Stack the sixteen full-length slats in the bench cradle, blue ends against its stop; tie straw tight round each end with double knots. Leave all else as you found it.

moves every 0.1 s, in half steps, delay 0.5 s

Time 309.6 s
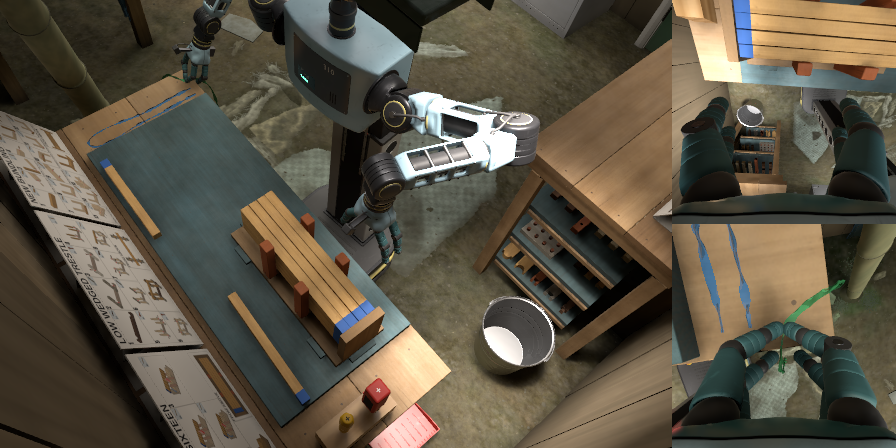C562 R395860583465591480450500587000t519493631i519507630m481519632r481486630e456749613 L531775391500600500433500574112t519566631i519434631m481434631r481566631e600728422

hold
hold
hold
hold
R500502502502502500500
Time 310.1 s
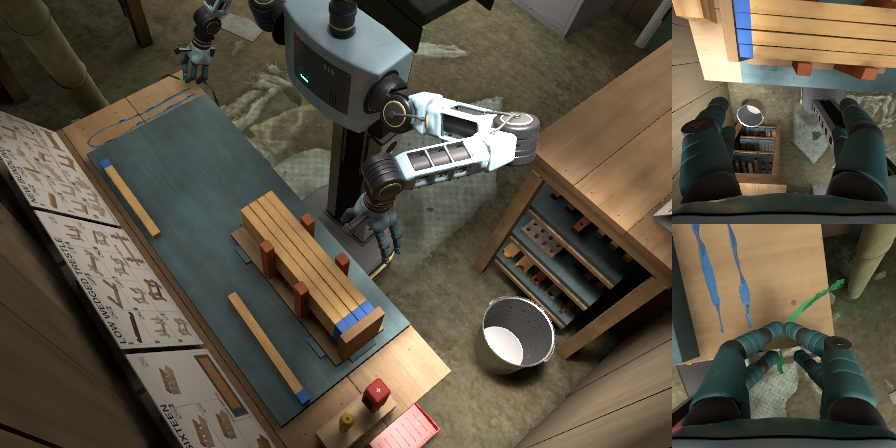C562 R395860583465591480450500587000t519493631i519507630m481519632r481486630e456749613 L531775391500600500433500574112t519566631i519434631m481434631r481566631e600728422

R502502502502504500500
hold
hold
hold
Rr500500501
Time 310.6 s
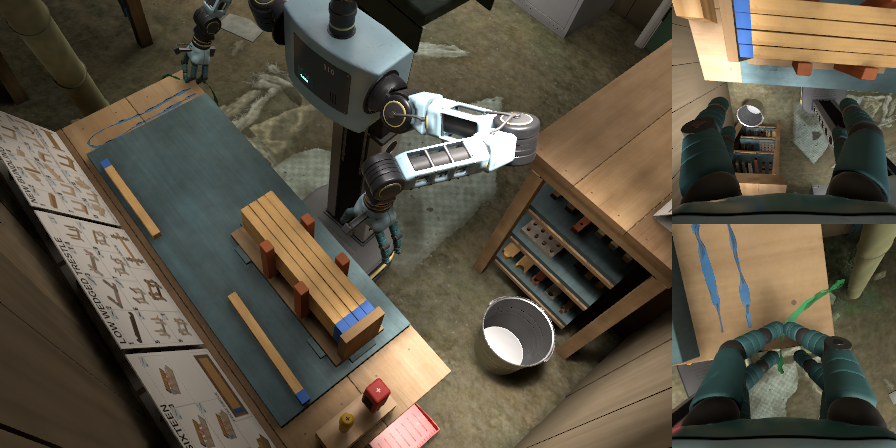C562 R395860583465591480450500587000t519493631i519507630m481519632r481486630e456749613 L531775391500600500433500574112t519566631i519434631m481434631r481566631e600728422

Rr500501500
hold
Rr500501500
hold
Rr500506500
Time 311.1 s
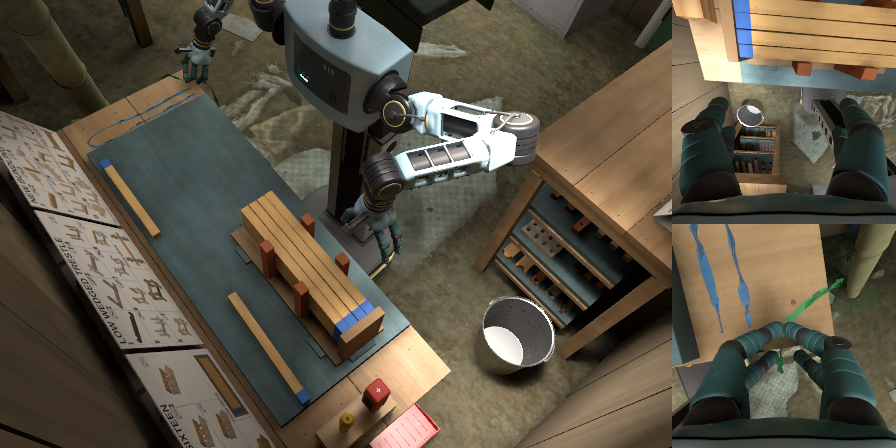C562 R395860583464591481452500588000t519493631i519507630m481519632r481486630e458750614 L531775391500600500433500574112t519566631i519434631m481434631r481566631e600728422

hold
hold
Rr500502500
hold
hold
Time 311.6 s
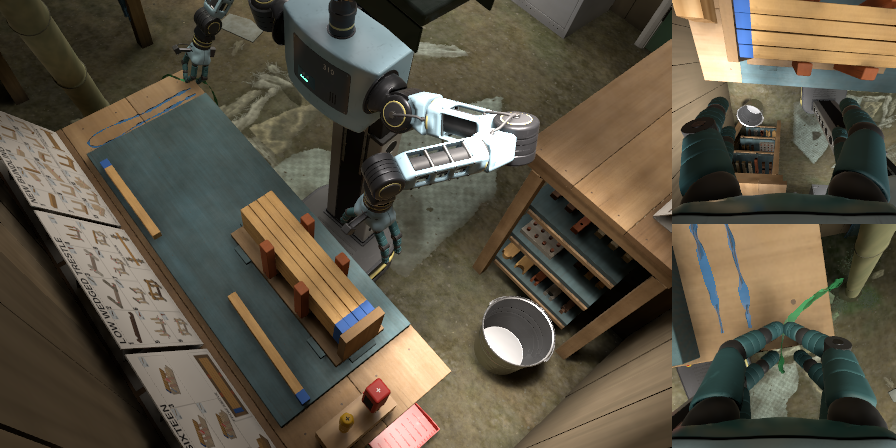C562 R395860583464591481452500588000t519493631i519507630m481519632r481487631e458750614 L531775391500600500433500574112t519566631i519434631m481434631r481566631e600728422

hold
hold
hold
hold
hold
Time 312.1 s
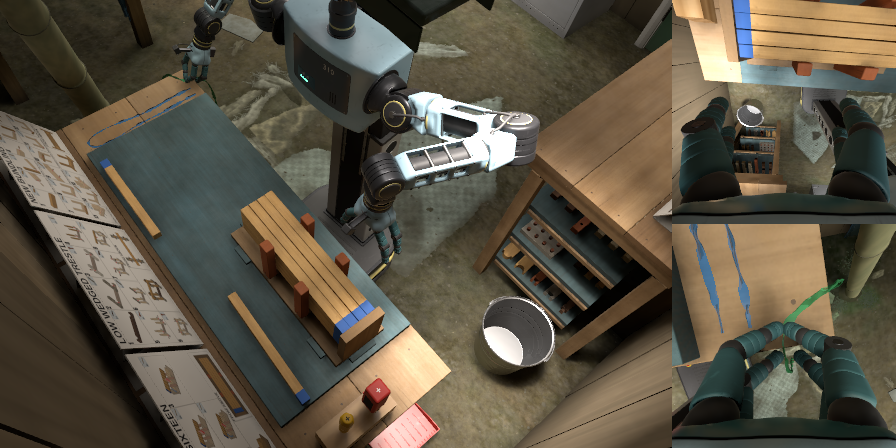C562 R395860583464591481452500588000t519493631i519507630m481519632r481492631e458750614 L531775391500600500433500574112t519566631i519434631m481434631r481566631e600728422

hold
hold
hold
hold
hold
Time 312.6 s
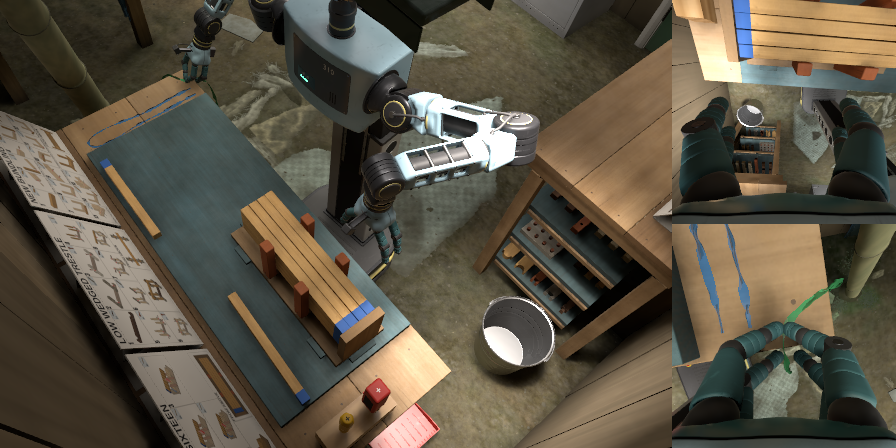C562 R395860583464591481452500588000t519493631i519507630m481519632r481492631e458750614 L531775391500600500433500574112t519566631i519434631m481434631r481566631e600728422

hold
hold
hold
hold
hold
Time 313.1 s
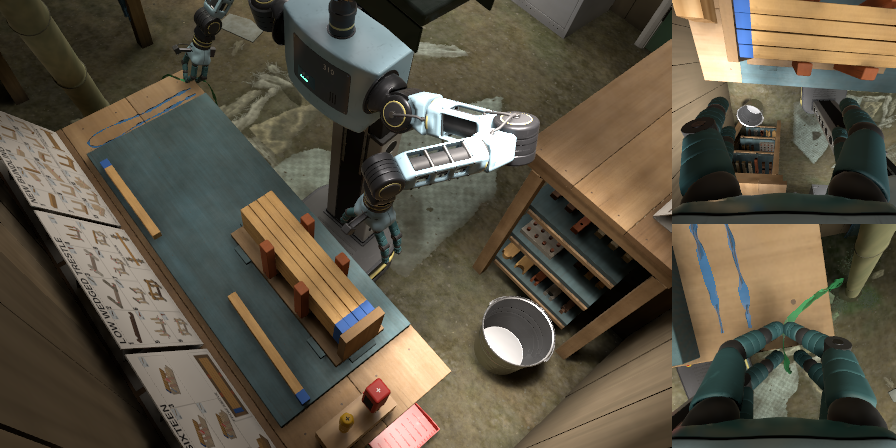C562 R395860583464591481452500588000t519493631i519507630m481519632r481492631e458750614 L531775391500600500433500574112t519566631i519434631m481434631r481566631e600728422

hold
hold
hold
hold
hold
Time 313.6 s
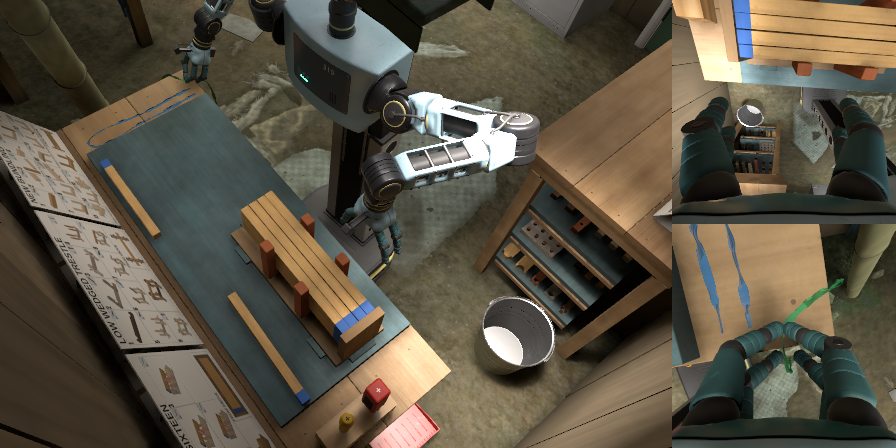C562 R395860583464591481452500588000t519493631i519507630m481519632r481492631e458750614 L531775391500600500433500574112t519566631i519434631m481434631r481566631e600728422

hold
hold
hold
hold
hold
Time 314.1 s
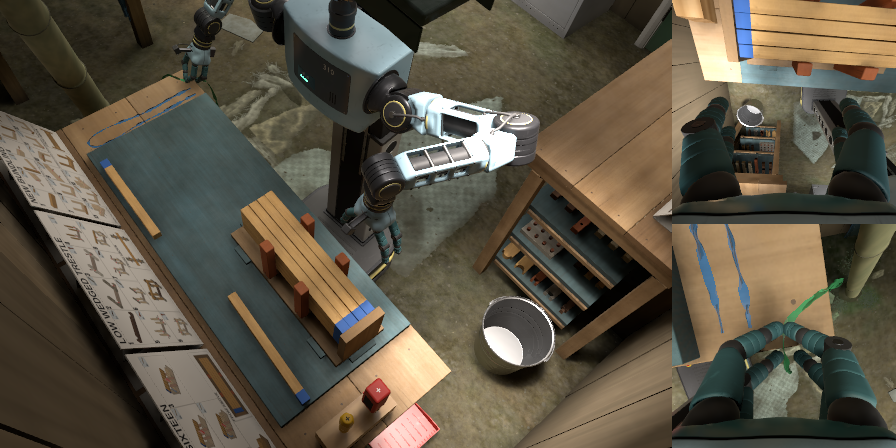C562 R395860583464591481452500588000t519493631i519507630m481519632r481492631e458750614 L531775391500600500433500574112t519566631i519434631m481434631r481566631e600728422

hold
hold
hold
hold
hold
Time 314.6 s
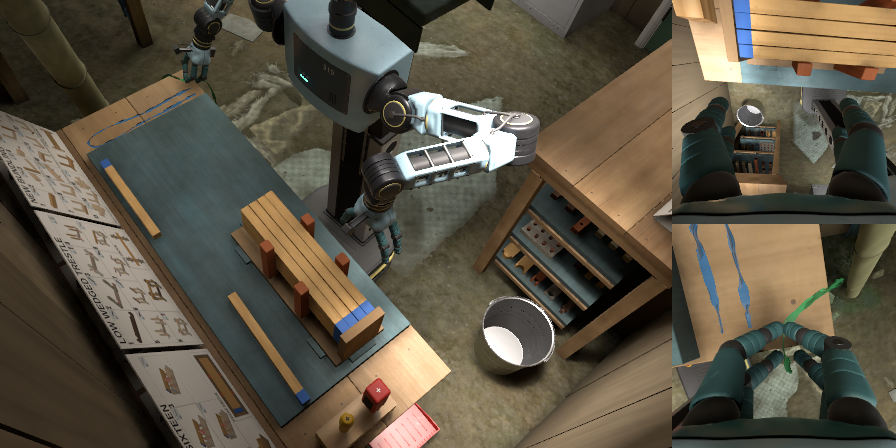C562 R395860583464591481452500588000t519493631i519507630m481519632r481492631e458750614 L531775391500600500433500574112t519566631i519434631m481434631r481566631e600728422

hold
hold
hold
hold
hold
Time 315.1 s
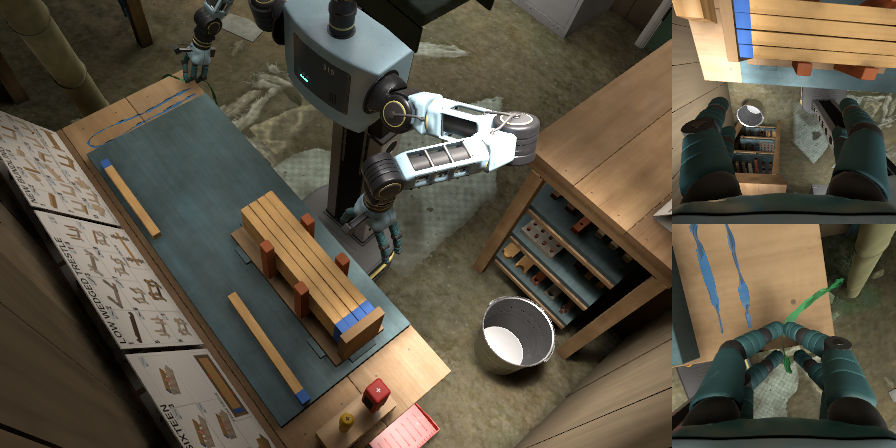C562 R395860583464591481452500588000t519493631i519507630m481519632r481492631e458750614 L531775391500600500433500574112t519566631i519434631m481434631r481566631e600728422

hold
Rm500492499r500508495
Rm500486495r500510495
Rm500486495r500510495
Rm500486494r500508495
Rm500486494
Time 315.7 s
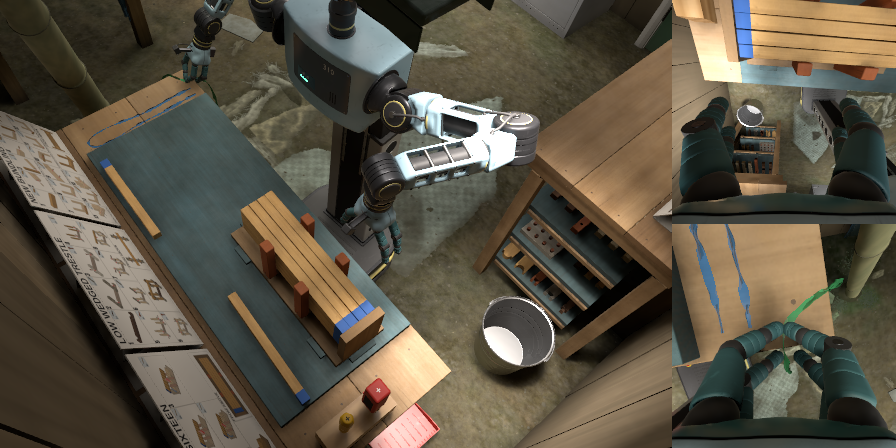C562 R395860583464591481452500588000t519493631i519507630m481519632r481492631e458750614 L531775391500600500433500574112t519566631i519434631m481434631r481566631e600728422

Rm500486493
Rr500507495
Rm500487493
Rm500487493r500508494
Rm500487493r500509494
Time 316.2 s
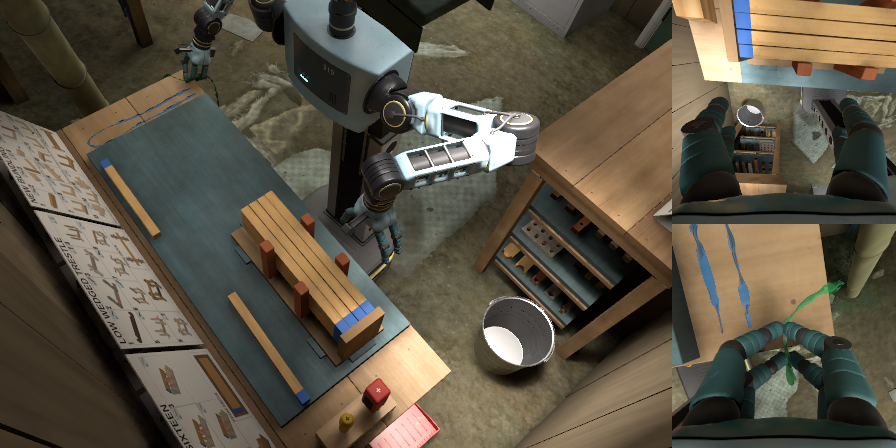C562 R395860583464591481452500588000t519493631i519507630m481510629r481498627e458750614 L531775391500600500433500574112t519566631i519434631m481434631r481566631e600728422

Rm500487493
Rm500487493r500510493
hold
hold
Rm500487493r500511493
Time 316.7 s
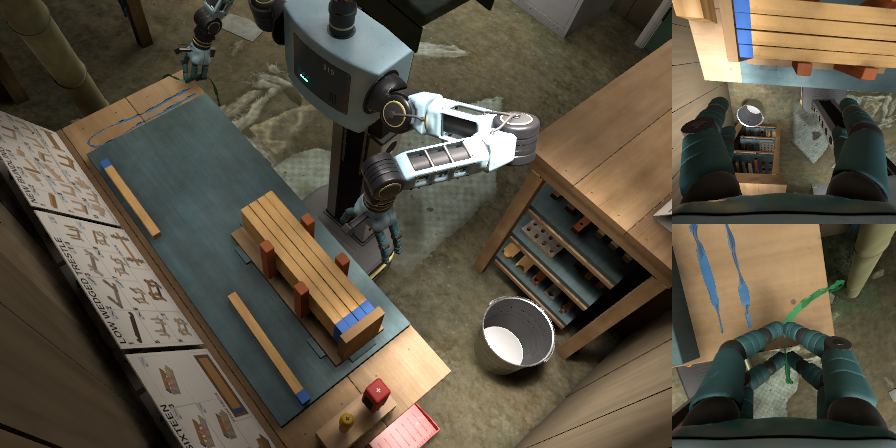C562 R395860583464591481452500588000t519493631i519507630m481508628r481497627e458750614 L531775391500600500433500574112t519566631i519434631m481434631r481566631e600728422

hold
hold
hold
hold
hold
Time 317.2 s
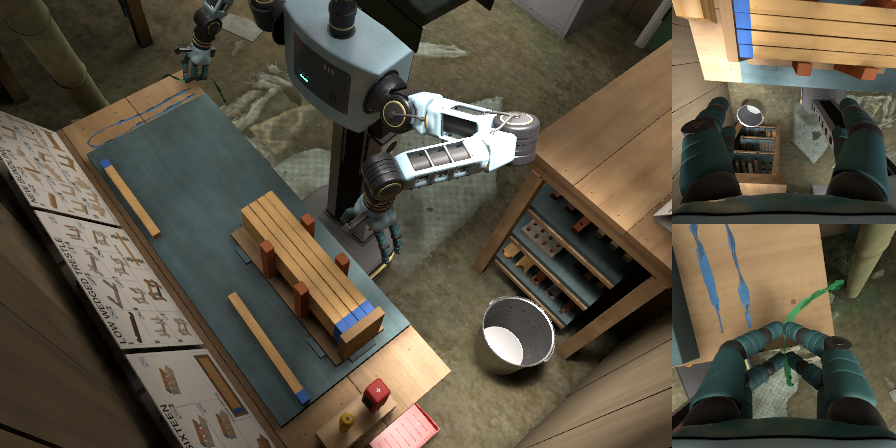C562 R395860583464591481452500588000t519493631i519507630m481507628r481496625e458750614 L531775391500600500433500574112t519566631i519434631m481434631r481566631e600728422

hold
hold
hold
hold
hold
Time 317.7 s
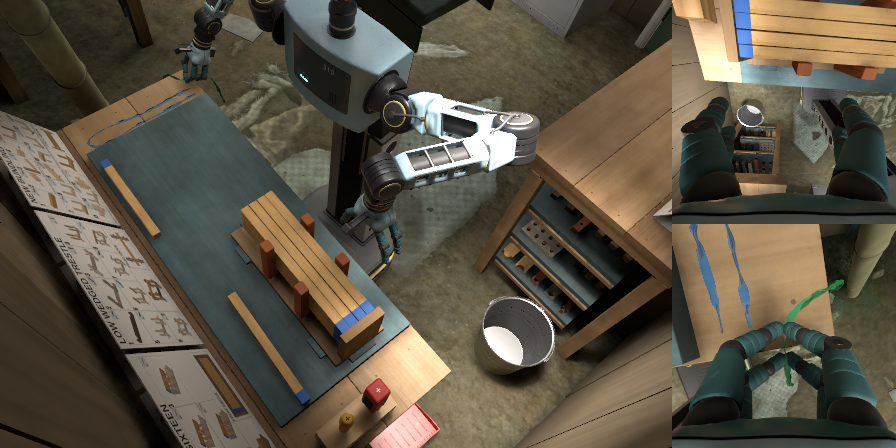C562 R395860583464591481452500588000t519493631i519507630m481507628r481496625e458750614 L531775391500600500433500574112t519566631i519434631m481434631r481566631e600728422

hold
hold
hold
hold
hold
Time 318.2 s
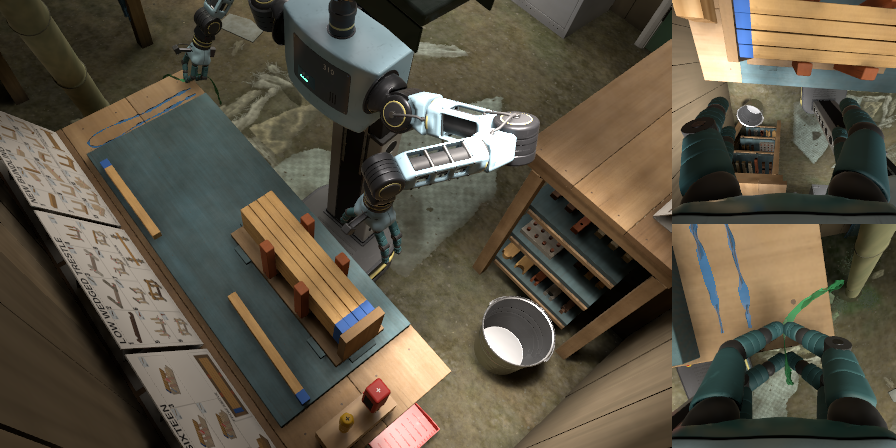C562 R395860583464591481452500588000t519493631i519507630m481507628r481496625e458750614 L531775391500600500433500574112t519566631i519434631m481434631r481566631e600728422

hold
hold
hold
hold
hold
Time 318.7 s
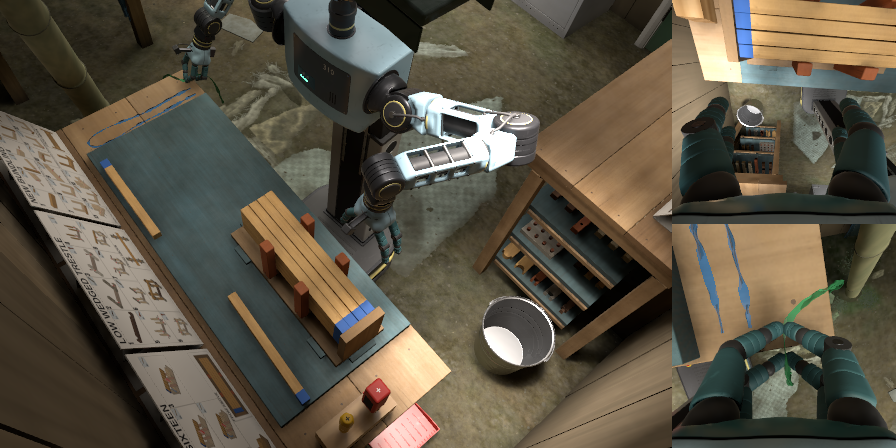C562 R395860583464591481452500588000t519493631i519507630m481507628r481496625e458750614 L531775391500600500433500574112t519566631i519434631m481434631r481566631e600728422

hold
Rm500509503r500488505
hold
Rm500509503
Rr500493503
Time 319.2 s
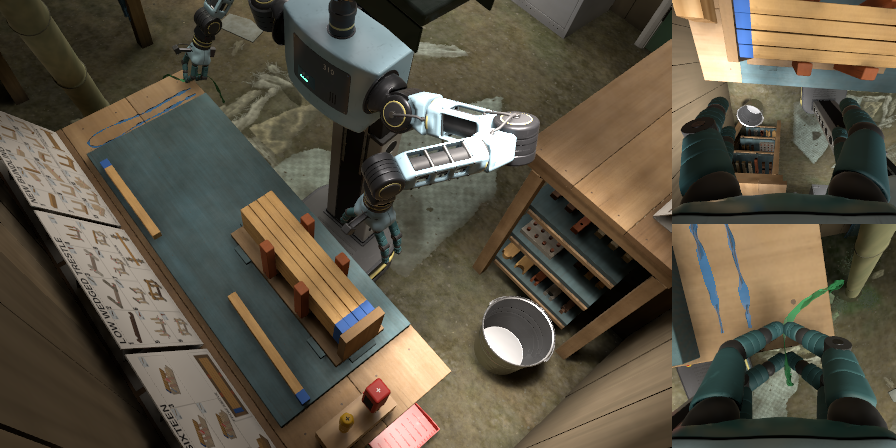C562 R395860583464591481452500588000t519493631i519507630m481507628r481496625e458750614 L531775391500600500433500574112t519566631i519434631m481434631r481566631e600728422

hold
hold
Rr500497501
Rr500496501
Rr500495501
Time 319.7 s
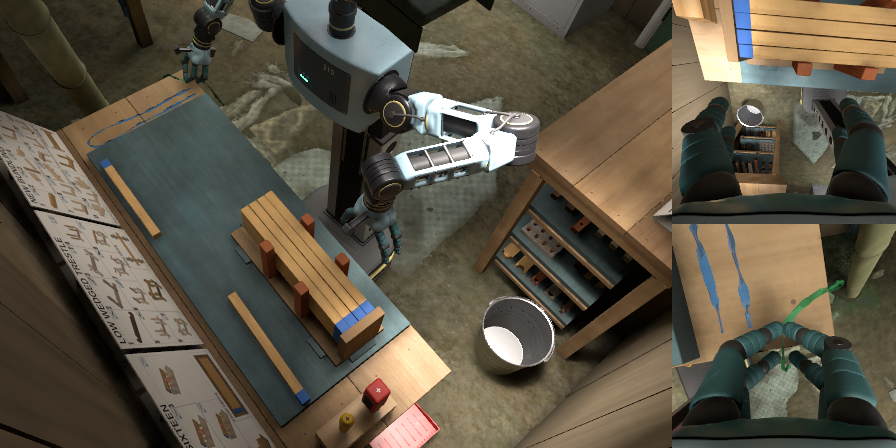C562 R395860583464591481452500588000t519493631i519507630m481514630r481487630e458750614 L531775391500600500433500574112t519566631i519434631m481434631r481566631e600728422

Rr500494501
hold
R500502502r500495502
hold
hold
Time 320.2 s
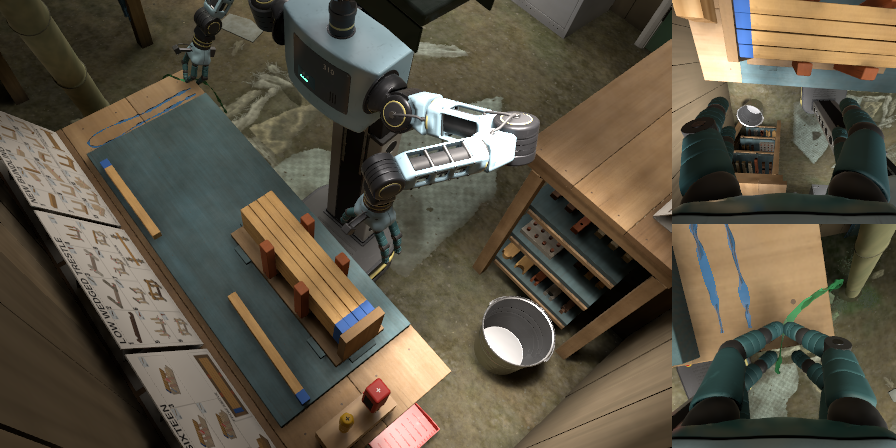C562 R395860583464591481452500588000t519493631i519507630m481516631r481484631e458750614 L531775391500600500433500574112t519566631i519434631m481434631r481566631e600728422

hold
hold
R498502500503502494500
R498500500505502489500
R498500500507500487500
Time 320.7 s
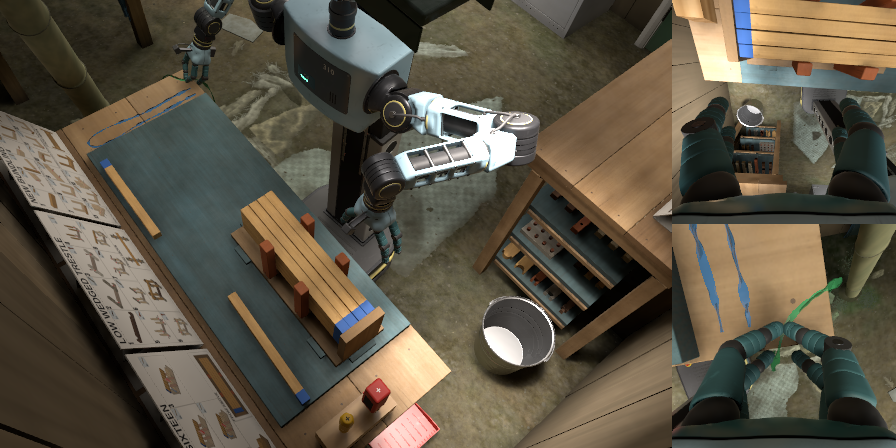C562 R395860584464591481452500588000t519493631i519507630m481516631r481481632e458750614 L531775391500600500433500574112t519566631i519434631m481434631r481566631e600728422

R498500500507500487500
hold
R500502502503500494500r500507497
R500502502r500508497
Rr500508497
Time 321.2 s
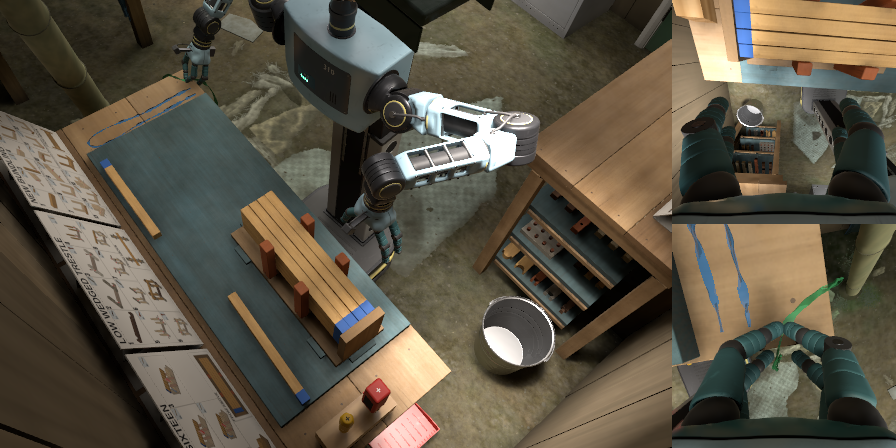C562 R395860584466592482452500588000t519493631i519507630m481516631r481480632e457749614 L531775391500600500433500574112t519566631i519434631m481434631r481566631e600728422

Rr500502499
Rr500498500
Rr500497501
hold
hold
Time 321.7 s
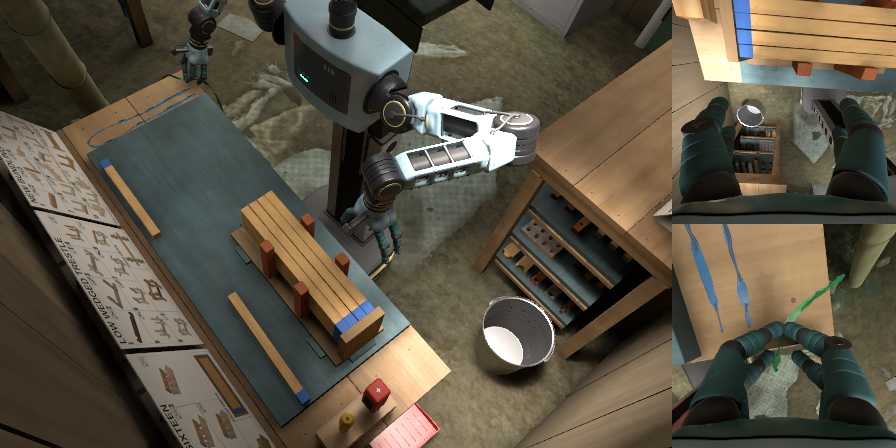C562 R395860584472595484452500588000t519493631i519507630m481516631r481483631e454748613 L531775391500600500433500574112t519566631i519434631m481434631r481566631e600728422

hold
hold
hold
Rr500507500
hold
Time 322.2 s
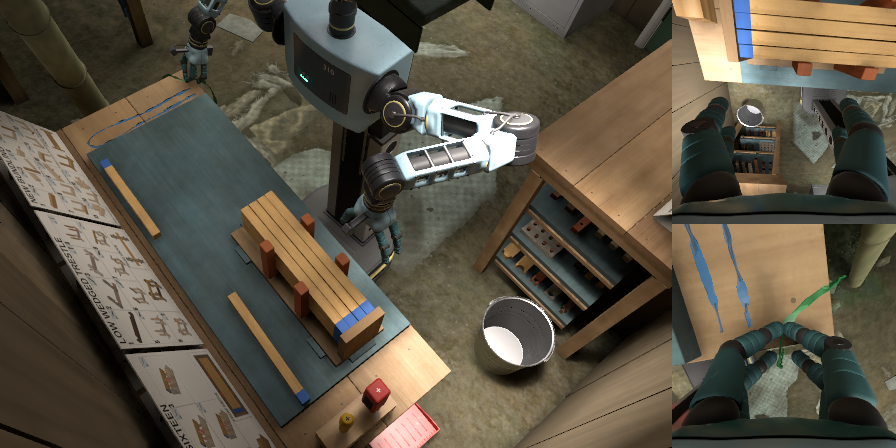C562 R395860584472595484452500588000t519493631i519507630m481516631r481484631e454748613 L531775391500600500433500574112t519566631i519434631m481434631r481566631e600728422

hold
hold
hold
hold
hold
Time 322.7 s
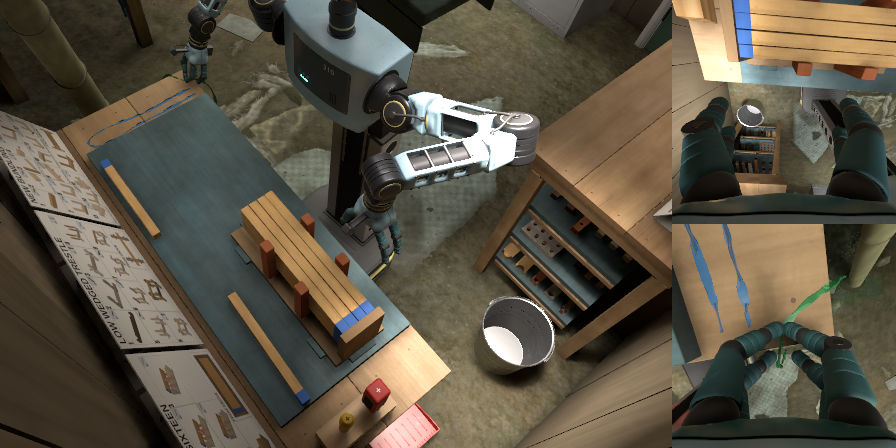C562 R395860584472595484452500588000t519493631i519507630m481516631r481484631e454748613 L531775391500600500433500574112t519566631i519434631m481434631r481566631e600728422

hold
hold
hold
hold
hold
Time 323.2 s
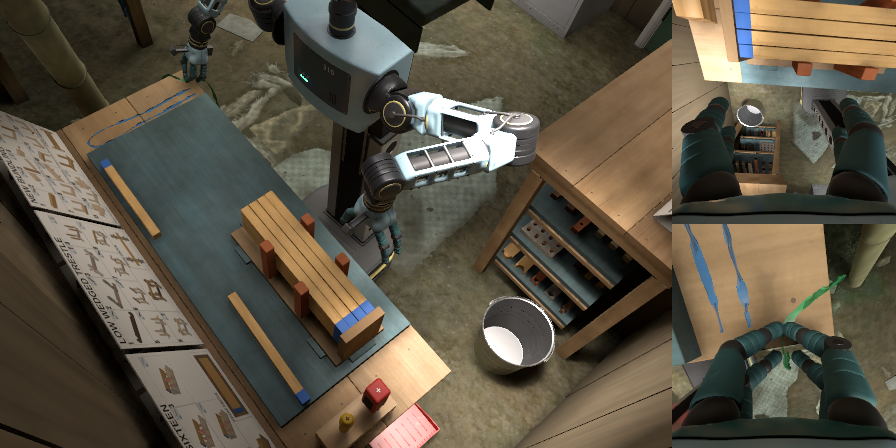C562 R395860584472595484452500588000t519493631i519507630m481516631r481490631e454748613 L531775391500600500433500574112t519566631i519434631m481434631r481566631e600728422

hold
hold
hold
hold
hold
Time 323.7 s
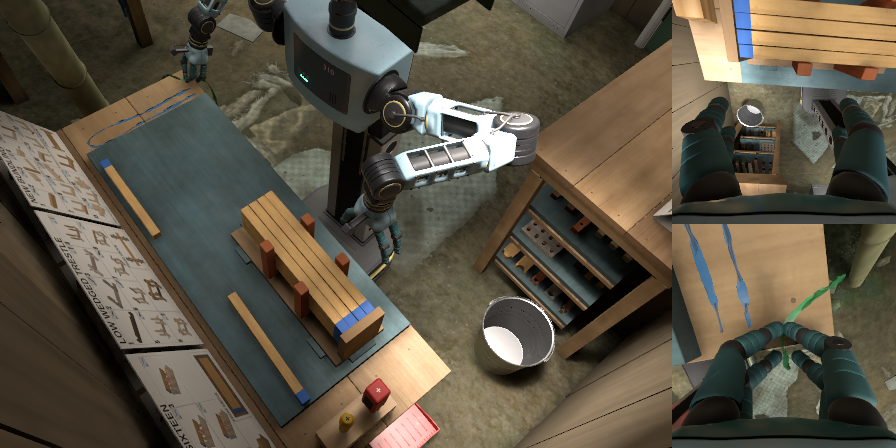C562 R395860584472595484452500588000t519493631i519507630m481516631r481490631e454748613 L531775391500600500433500574112t519566631i519434631m481434631r481566631e600728422

hold
hold
hold
hold
hold
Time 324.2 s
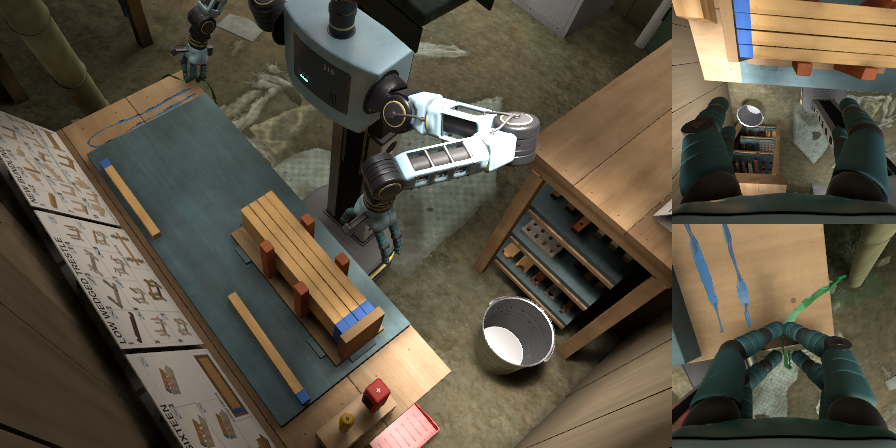C562 R395860584472595484452500588000t519493631i519507630m481516631r481490631e454748613 L531775391500600500433500574112t519566631i519434631m481434631r481566631e600728422

hold
hold
hold
hold
hold
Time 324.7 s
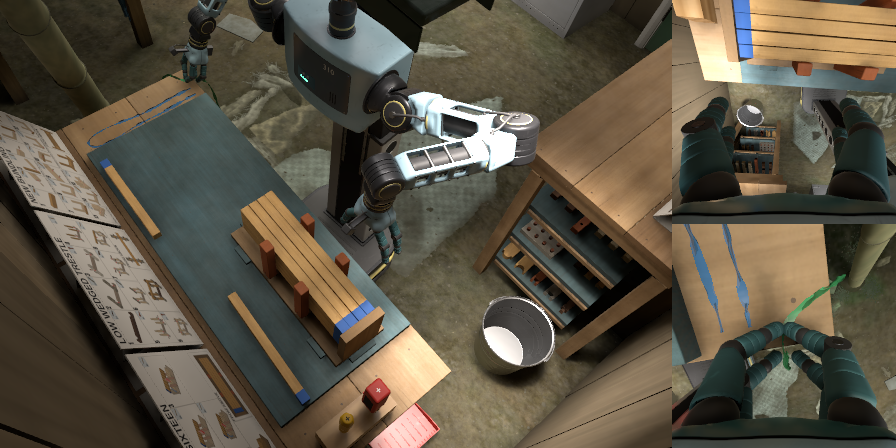C562 R395860584472595484452500588000t519493631i519507630m481516631r481490631e454748613 L531775391500600500433500574112t519566631i519434631m481434631r481566631e600728422

hold
hold
hold
hold
hold
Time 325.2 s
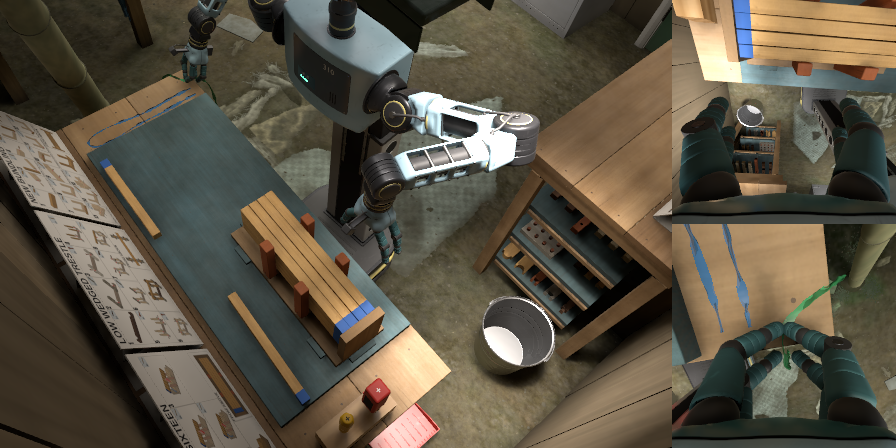C562 R395860584472595484452500588000t519493631i519507630m481516631r481490631e454748613 L531775391500600500433500574112t519566631i519434631m481434631r481566631e600728422

hold
hold
hold
hold
hold
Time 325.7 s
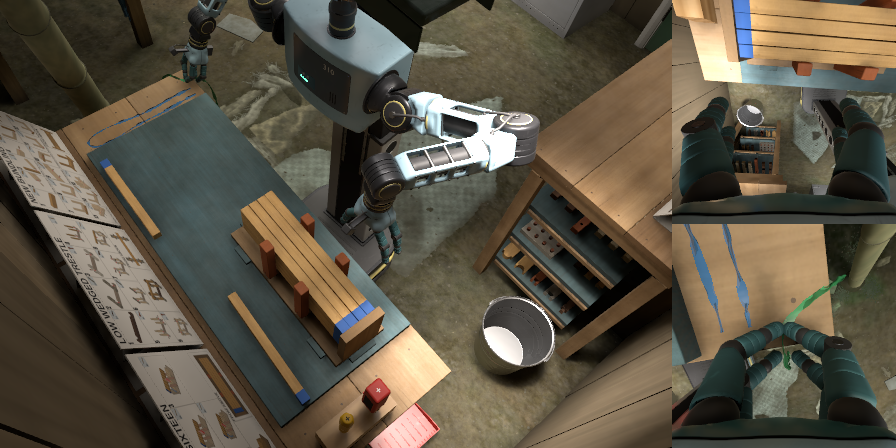C562 R395860584472595484452500588000t519493631i519507630m481516631r481490631e454748613 L531775391500600500433500574112t519566631i519434631m481434631r481566631e600728422

hold
hold
hold
hold
hold
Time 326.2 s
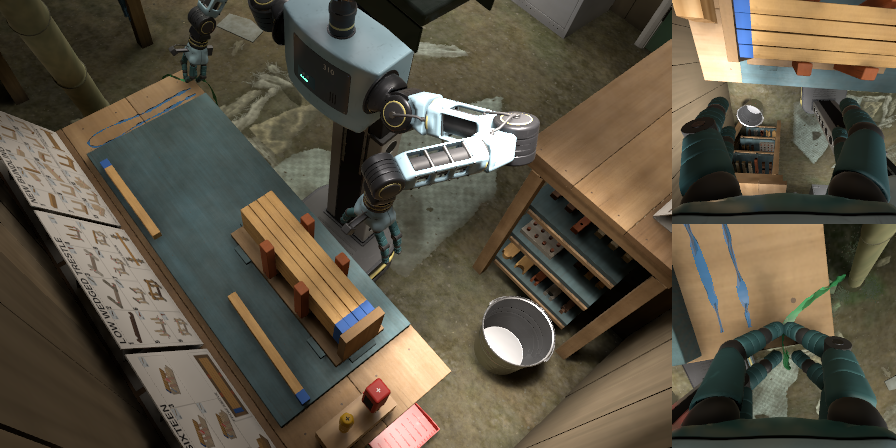C562 R395860584472595484452500588000t519493631i519507630m481516631r481490631e454748613 L531775391500600500433500574112t519566631i519434631m481434631r481566631e600728422

hold
hold
hold
hold
hold
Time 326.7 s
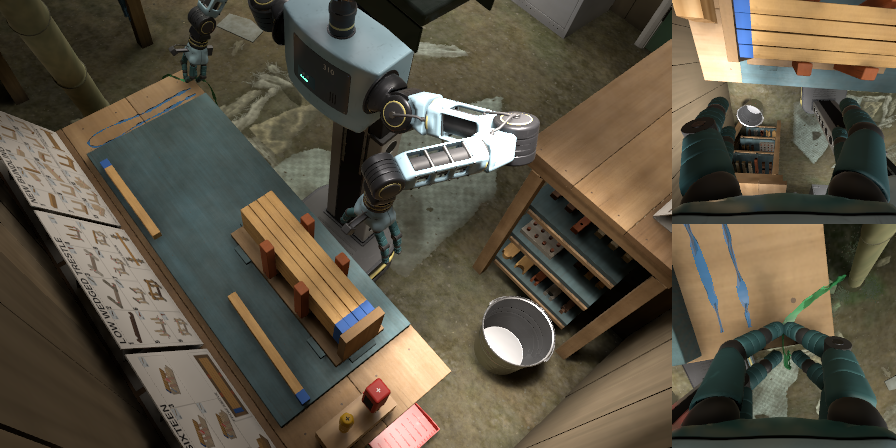C562 R395860584472595484452500588000t519493631i519507630m481516631r481490631e454748613 L531775391500600500433500574112t519566631i519434631m481434631r481566631e600728422

hold
hold
hold
hold
hold
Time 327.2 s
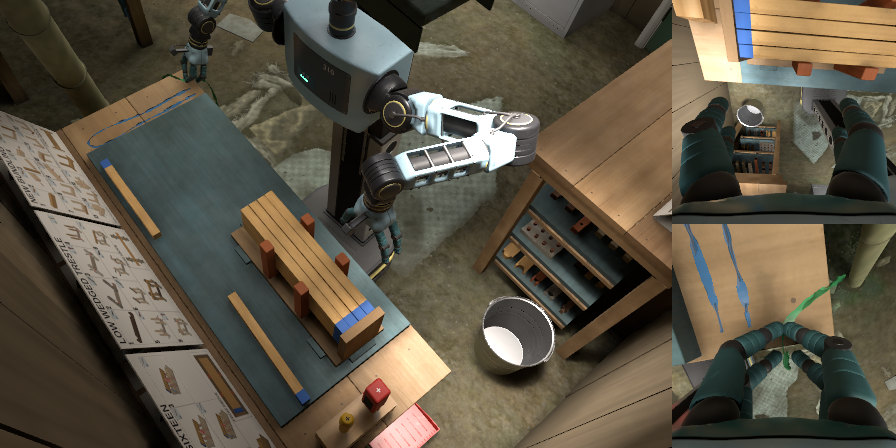C562 R395860584472595484452500588000t519493631i519507630m481516631r481490631e454748613 L531775391500600500433500574112t519566631i519434631m481434631r481566631e600728422

hold
Rm500494500r500507497
Rm500486494r500512494
Rm500486494
Rm500486494r500509495
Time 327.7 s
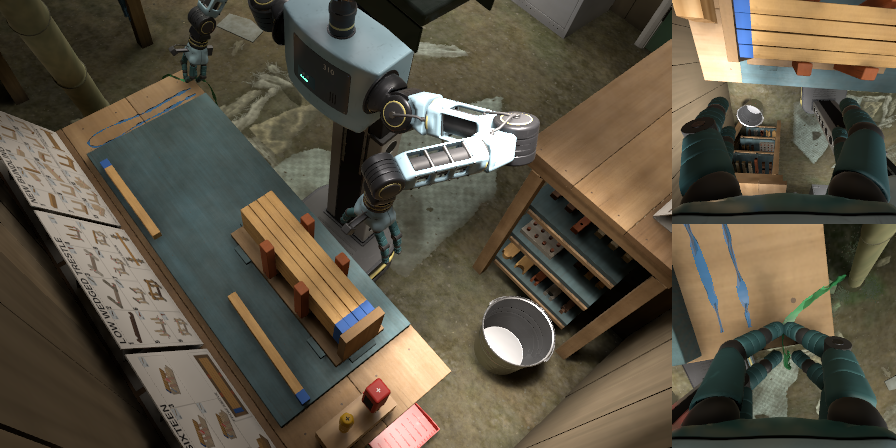C562 R395860584472595484452500588000t519493631i519507630m481516631r481490631e454748613 L531775391500600500433500574112t519566631i519434631m481434631r481566631e600728422

Rm500486494r500509495
Rr500510494
hold
hold
hold
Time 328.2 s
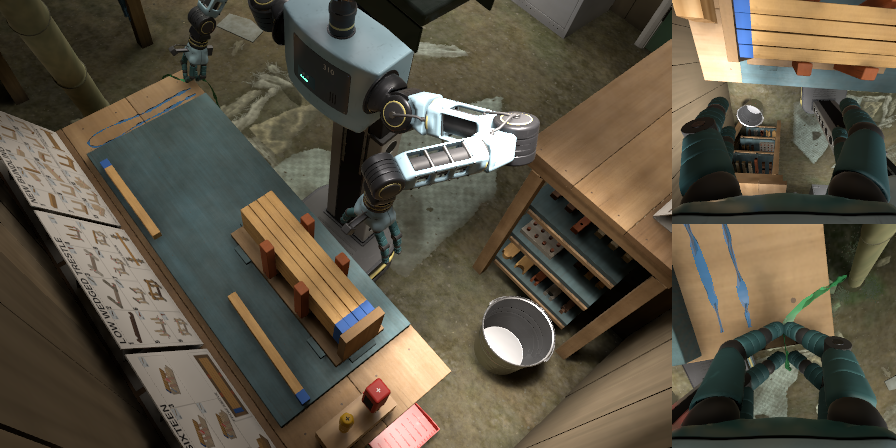C562 R395860584472595484452500588000t519493631i519507630m481512630r481495629e454748613 L531775391500600500433500574112t519566631i519434631m481434631r481566631e600728422

Rm500486494r500511494
hold
hold
hold
hold
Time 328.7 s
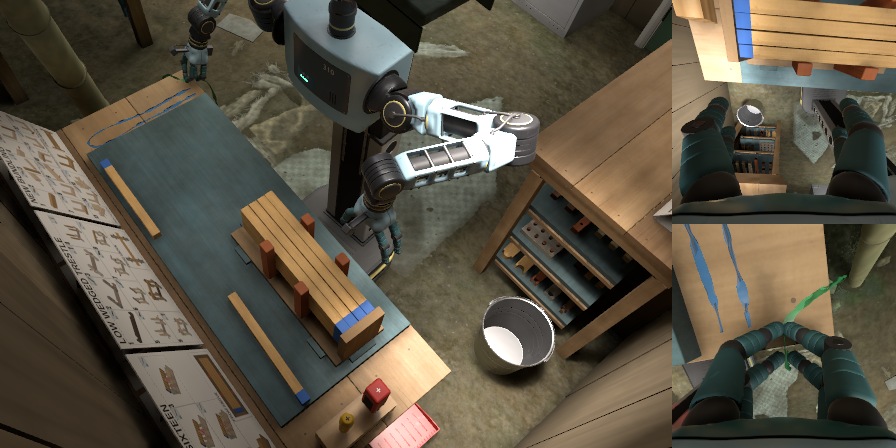C562 R395860584472595484452500588000t519493631i519507630m481511630r481494628e454748613 L531775391500600500433500574112t519566631i519434631m481434631r481566631e600728422

hold
R498500500505500491500
R496498500511498485500
R492496499517494474500
R490496497521492466500
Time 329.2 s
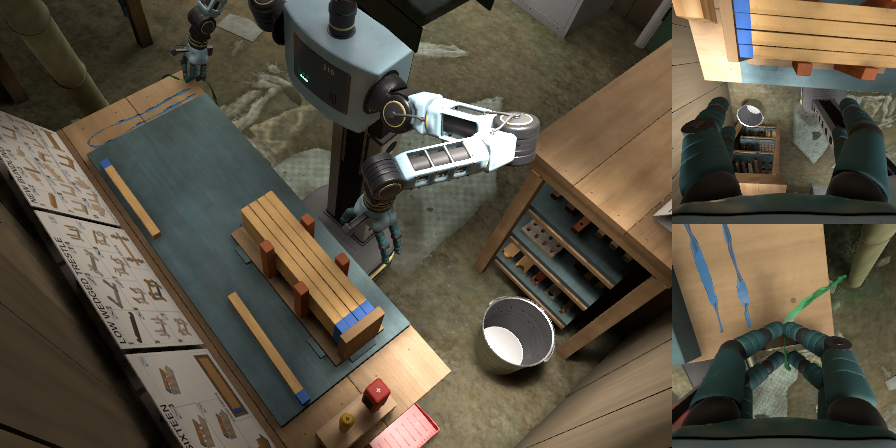C562 R395860584472595484452500588000t519493631i519507630m481511630r481494628e454748613 L531775391500600500433500574112t519566631i519434631m481434631r481566631e600728422

R491496495521492466500
R491496495517494470500
R495498494512496479500
hold
R500500498
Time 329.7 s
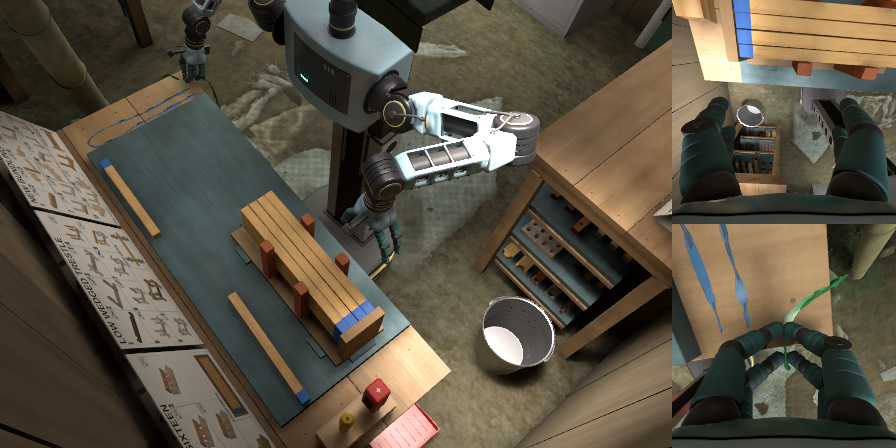C562 R395859584483598491450499586000t518493631i519507630m481511630r481494628e448748611 L531775391500600500433500574112t519566631i519434631m481434631r481566631e600728422

hold
R500500500500500500500
hold
hold
hold
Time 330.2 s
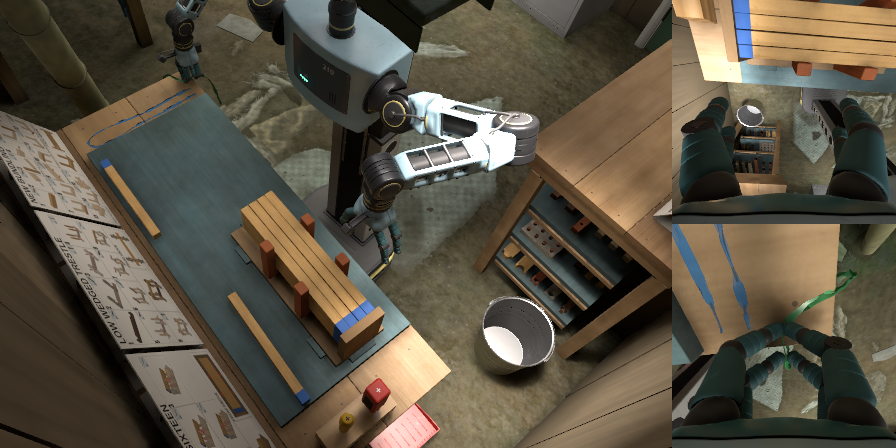C562 R394859583497600498447500585000t518493631i519507630m481511630r481494628e442748609 L531775391500600500433500574112t519566631i519434631m481434631r481566631e600728422

hold
R498490498500498498500
R495480494502496498500
R491470491504492496500
R486466485505490493500
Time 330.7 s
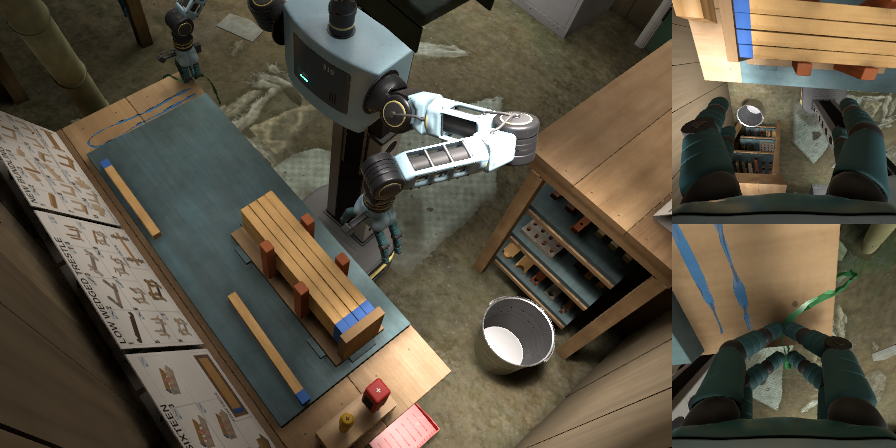C562 R394858583497600498447500585000t518493631i519507630m481511630r481494628e442748609 L531775391500600500433500574112t519566631i519434631m481434631r481566631e600728422

R476468478507490491500
R465476473509490487500
R451484469512490483500
R442490464514488478500
R435490456516488478500
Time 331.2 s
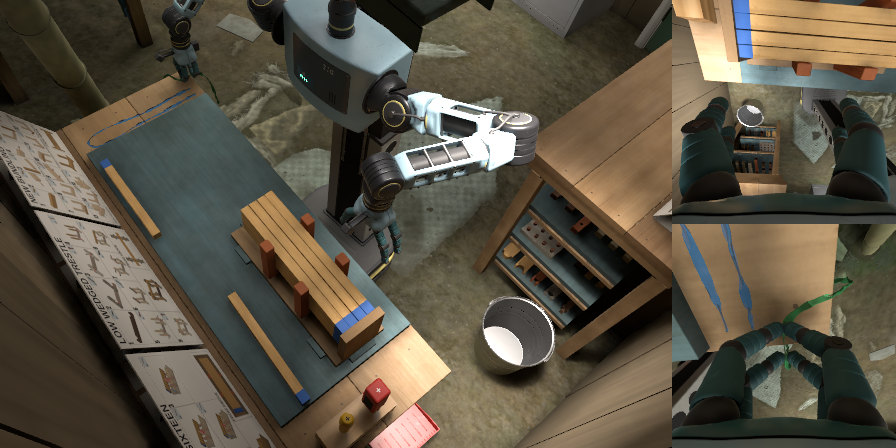C562 R393855582498600499445500584000t518493631i519507630m481511630r481494628e442748609 L531775391500600500433500574112t519566631i519434631m481434631r481566631e600728422

R435490450516486478500
R436486440514482480500
R437484432510476481500
R438482422508470481500
R439480420506468481500
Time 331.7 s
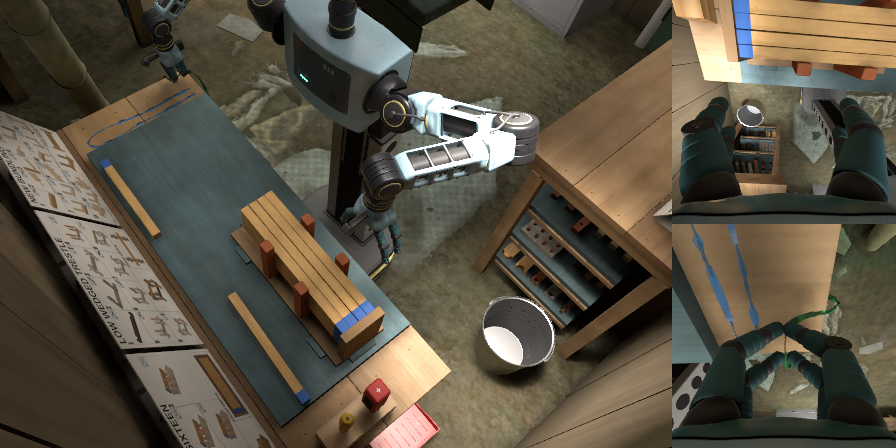C562 R384851577509599507439500579000t518493631i519507630m481511630r481494628e434750605 L531775391500600500433500574112t519566631i519434631m481434631r481566631e600728422

R450482427504470483500
R464486441503476486500
R480490464501484492500
hold
hold
